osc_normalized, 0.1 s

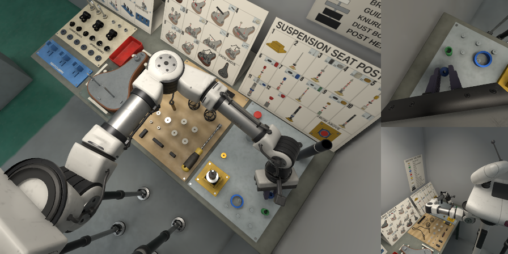R 536 -390 57, -35 -31 -88, -66 75 -1, 20. Base. Camera 423 -232 790, 19 26 -95, 60 -80 -9

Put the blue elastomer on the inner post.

[0.005, 0.083, 0.115, -0.001, -0.006, 0.022, 1.00, 0.000, 0.000, 0.000]
